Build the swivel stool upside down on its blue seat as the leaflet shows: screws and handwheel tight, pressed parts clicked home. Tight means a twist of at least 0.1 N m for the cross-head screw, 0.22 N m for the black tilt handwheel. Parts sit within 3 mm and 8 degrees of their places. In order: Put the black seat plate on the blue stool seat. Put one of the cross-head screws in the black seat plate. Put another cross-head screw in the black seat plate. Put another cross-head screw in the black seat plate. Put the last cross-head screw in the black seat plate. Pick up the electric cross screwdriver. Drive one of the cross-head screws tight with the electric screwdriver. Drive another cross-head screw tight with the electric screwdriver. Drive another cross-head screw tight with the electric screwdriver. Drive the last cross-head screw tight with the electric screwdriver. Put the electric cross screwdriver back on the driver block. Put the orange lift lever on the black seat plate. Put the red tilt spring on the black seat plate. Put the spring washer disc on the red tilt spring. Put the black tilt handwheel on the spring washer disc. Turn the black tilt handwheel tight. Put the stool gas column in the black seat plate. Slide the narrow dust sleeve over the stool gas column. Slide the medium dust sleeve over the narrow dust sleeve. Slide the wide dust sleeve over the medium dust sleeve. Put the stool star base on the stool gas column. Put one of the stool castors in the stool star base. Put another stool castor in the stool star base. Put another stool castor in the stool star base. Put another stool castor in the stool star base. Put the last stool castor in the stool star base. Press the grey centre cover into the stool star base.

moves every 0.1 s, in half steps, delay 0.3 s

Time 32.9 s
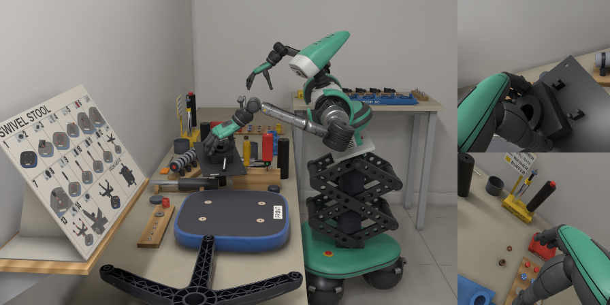C519 R538623873500600501400500509096t515488623i521606624m504606625r487607622l472604602e623603925 L489644680486597519596508528080t514503625i521408625m504407626r487407622l472410609e598628673

L534518425499464497500e519518502
L530514428497464496500e514516502
L528510433496464494500
L525506439497464492500
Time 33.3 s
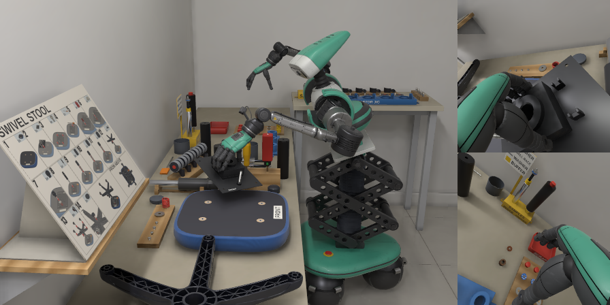C519 R538623873500600501400500509096t515488623i521606624m504606625r487607622l472604602e623603925 L496651661483598514584507554080t514502625i521408625m504407626r487407622l471409609e606633673

L524504445497466492500
L522500450496466489500
L518496453496464489500
L516494457496464489500
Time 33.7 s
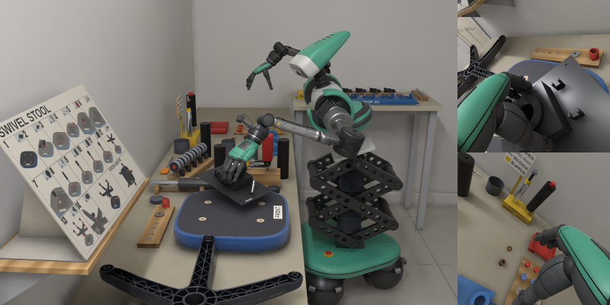C519 R538623873500600501400500509096t515488623i521606624m504606625r487607622l472604602e623603925 L502655646484598509567504574080t514502625i521408625m504407626r488407622l471409609e607635673

L517494459496466489500
L515492460496466489500
L515492460496464489500
L514492462498466490500
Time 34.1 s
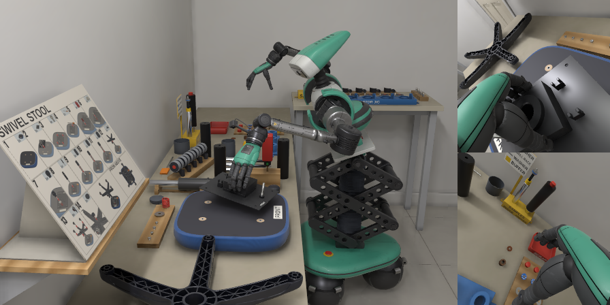C519 R538623873500600501400500509096t515488623i521606624m504606625r487607622l472604602e623603925 L506657636490599503545501589080t514502625i521408625m504407626r488407622l471409609e604632673

L515494465498468490500
L513500473497474492500
L508512484498484495500
L505522494
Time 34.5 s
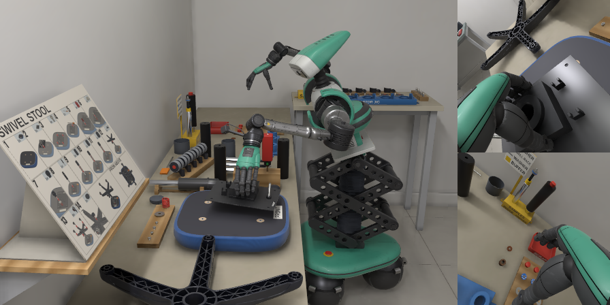C519 R538623873500600501400500509096t515488623i521606624m504606625r487607622l472604602e623603925 L509657627497600501521500598080t515502625i521408625m504407626r488407622l471409609e598628673

L503522499498498499500i500531497m500516498l501500500
L504516502
L501502503
hold
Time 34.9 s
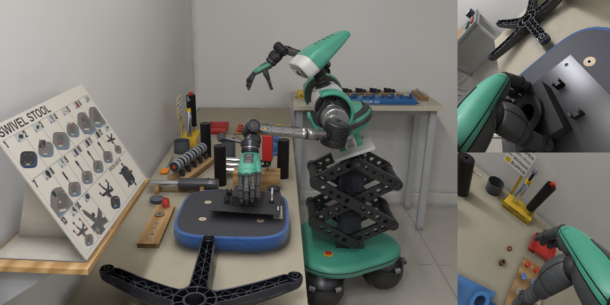C519 R538623873500600501400500509096t515488623i521606624m504606625r487607622l472604602e623603925 L510662623500600500511500599080t515502625i521408625m504407626r488407622l471409609e595626673

hold
hold
hold
hold
L503486504
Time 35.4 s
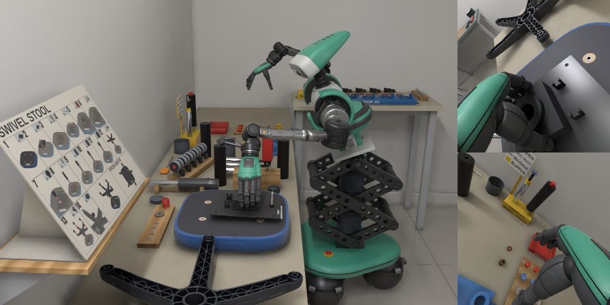C519 R538623873500600501400500509096t515488623i521606624m504606625r487607622l472604602e623603925 L510665623500600499510501599080t515502625i522408625m504407626r488407622l472408608e595627673

hold
L503486504
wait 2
L491492505
L479494508
L469494509499498497500
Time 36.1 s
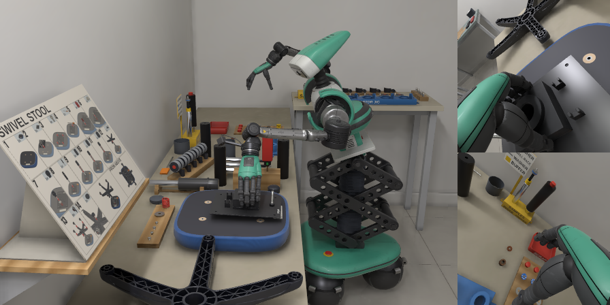C519 R538623873500600501400500509096t515488623i521606624m504606625r487607622l472604602e623603925 L510664623500600499510501599080t515502625i522408625m504407626r488407622l472408608e595627673

L467496509
L467494509498498499500
L470496508498498499500
L477498507498498499500
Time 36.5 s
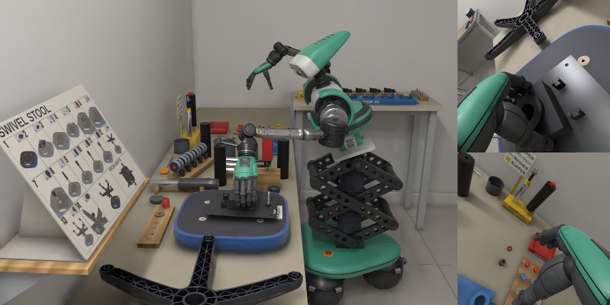C519 R538623873500600501400500509096t515488623i521606624m504606625r487607622l472604602e623603925 L506665624501600499510501600080t515502625i522408625m504407626r488407622l472408608e591625674

L487500505
L496496503
hold
hold
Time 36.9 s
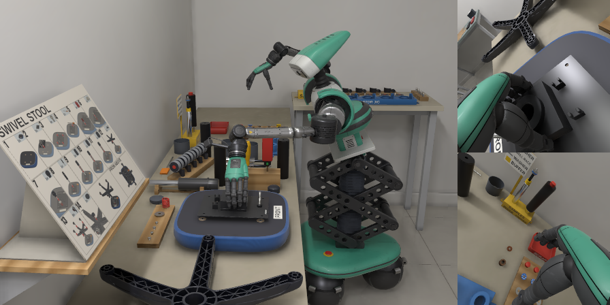C519 R538623873500600501400500509096t515488623i521606624m504606625r487607622l472604602e623603925 L499667625502600498509501600080t515502625i522408625m504407626r488407622l472408608e583623676

L501490503
L501494503
L502496501
L502498501t501450495i499531497l500499500
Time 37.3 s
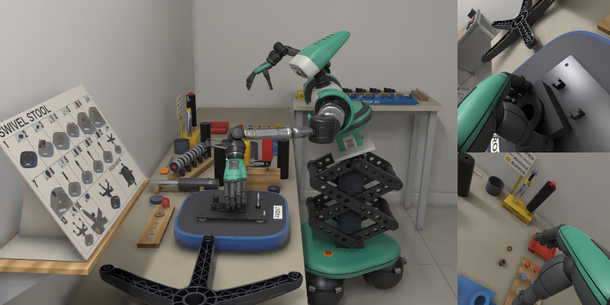C519 R538623873500600501400500509096t515488623i521606624m504606625r487607622l472604602e623603925 L499668625502600498508502600080t515502625i522408625m504407626r488407622l472408608e583623676

L502498501
L501498503
L501498503
L501498503
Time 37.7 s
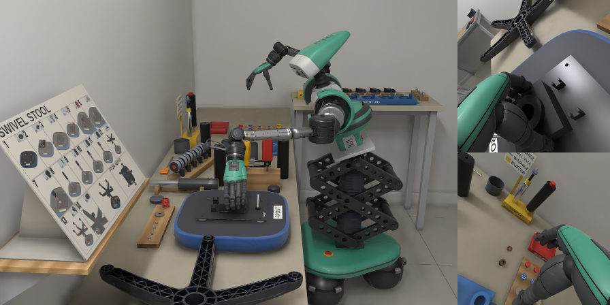C519 R538623873500600501400500509096t515488623i521606624m504606625r487607622l472604602e623603925 L498669625502600498508502600080t515502625i522408625m504407626r488407622l472408608e583623676

L502500501
hold
L502492501500500500500
hold
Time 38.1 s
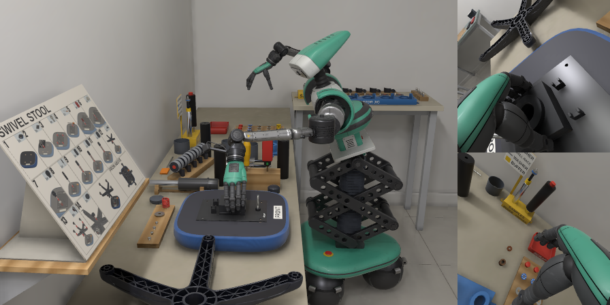C519 R538623873500600501400500509096t515488623i521606624m504606625r487607622l472604602e623603925 L498670625502600497508502600080t515503625i521408625m504407626r488407622l472408608e583623676

hold
hold
hold
hold
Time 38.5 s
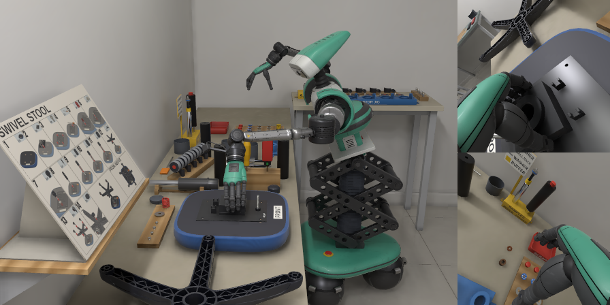C519 R538623873500600501400500509096t515488623i521606624m504606625r487607622l472604602e623603925 L498670625502600497508503600080t515503625i521408625m504407626r488407622l472408608e583623676

L501492498
L503492495501502498500
hold
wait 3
L501492503502502501500
